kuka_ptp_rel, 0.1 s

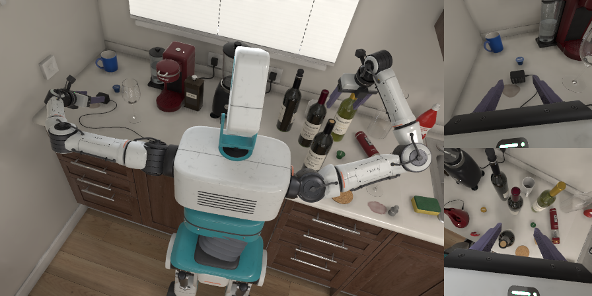R joints 140 68 -97 100 -72 107 26, 423 -363 340, 33 6 -94, 17 -99 0, 90. L joints 51 89 -67 58 -29 43 -72, 521 688 81, 81 -14 -57, -17 -99 0, 81. Torso joints 390. Base. Camera -598 -1 1114, 67 4 -74, 15 -98 8

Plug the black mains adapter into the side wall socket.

L: PTP_REL {A1 -0.06, A2 -0.48, A3 -0.02, A4 -0.33, A5 -0.14, A6 -0.37, A7 0.10}
